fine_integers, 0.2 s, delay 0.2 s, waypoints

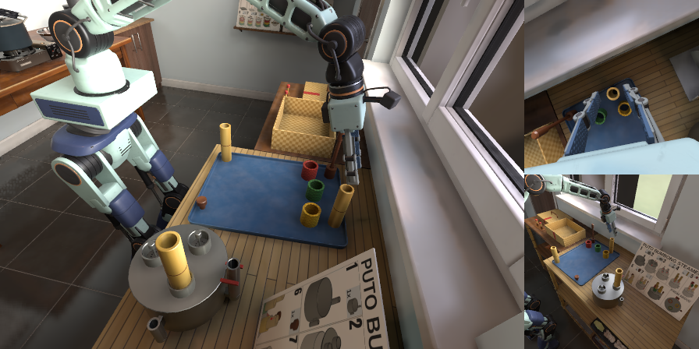R 770 -139 213, 34 -5 -94, -16 -99 0, 53. Base. Camera 634 -643 586, -12 75 -66, 98 20 6
76993,-13941,21255,30565,-2477,5412,5315,0,0,0

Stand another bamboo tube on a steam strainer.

77358,-13781,18938,30581,-2442,5550,5316,15,30,0
